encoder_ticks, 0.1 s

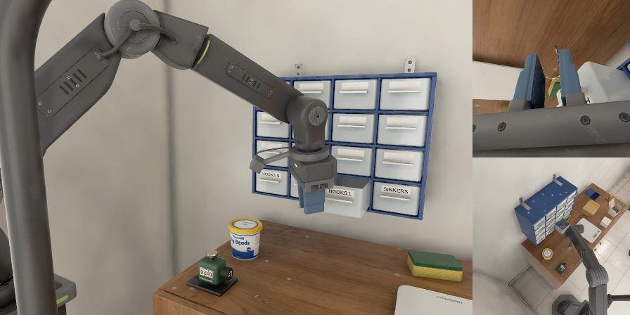R joints 33 40 77 9 53 14, 450 -327 174, 22 0 -98, 77 62 17, 19. Camera -185 -529 379, 85 50 -17, 51 -86 0
2427,2503,2920,2146,2651,2208,19

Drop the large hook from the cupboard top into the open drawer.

2437,2494,2859,2176,2684,2096,14
